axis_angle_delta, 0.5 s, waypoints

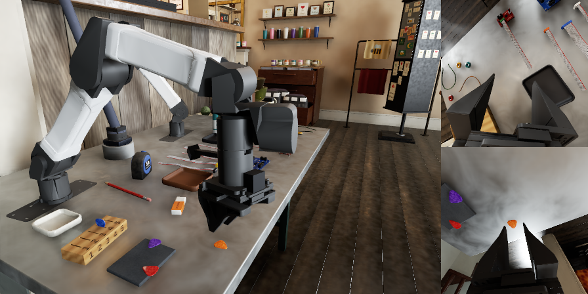R 484 -317 38, 6 -8 -100, 44 90 -4, 33. L 315 310 112, 58 -15 -80, -70 -59 -40, 75. Camera 640 -731 325, -33 89 -31, 94 35 0

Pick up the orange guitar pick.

right position: 0.0 -0.2 -0.7; rotation: 0.58 0.71 0.40 1.1
